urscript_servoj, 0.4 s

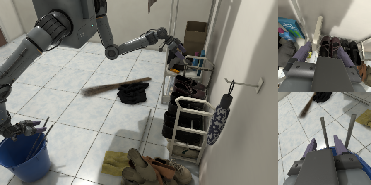R joints -44 52 -69 64 32 50 15, -175 -316 319, 28 75 -59, 90 -43 -12, 60. L joints 13 -10 15 107 -4 -68 -15, 625 296 626, 76 0 -64, 0 -100 0, 94. Torso joints 107. Base. Camera 634 -979 1309, -19 74 -64, 97 25 1
servoj([-0.7729, 0.9027, -1.1990, 1.1125, 0.5540, 0.8767, 0.2646]) # right
rq_move(92) # right
servoj([0.2224, -0.1786, 0.2700, 1.8615, -0.0680, -1.1924, -0.2614]) # left
rq_move(1) # left
set_torso([0.107])
set_base([0.000, 0.000, 0.0000])

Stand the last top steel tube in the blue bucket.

servoj([-0.9119, 1.0883, -1.1967, 1.3846, 0.6488, 0.7991, 0.2451]) # right
rq_move(0) # right
servoj([0.2225, -0.1787, 0.2709, 1.8619, -0.0687, -1.1928, -0.2616]) # left
rq_move(2) # left
